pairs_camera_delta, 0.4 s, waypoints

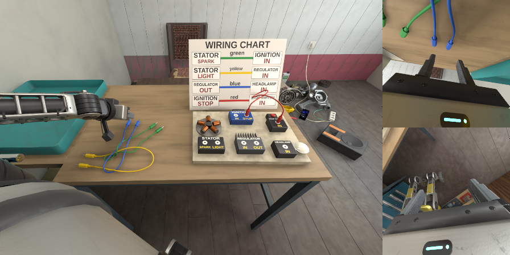R 422 132 81, 0 70 72, 88 35 -34, 110. L -271 -48 625, 4 4 100, -100 -6 5, 52. Base. Head 29 46. Camera 474, 0 -70 -72

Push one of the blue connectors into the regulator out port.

R: position x=+0 y=+0 z=+0 | L: position x=-1 y=+2 z=+2 rotation rx=+0.1 ry=+0.2 rz=+0.0 | base forward=+0 left=+0 turn_left=+0.0
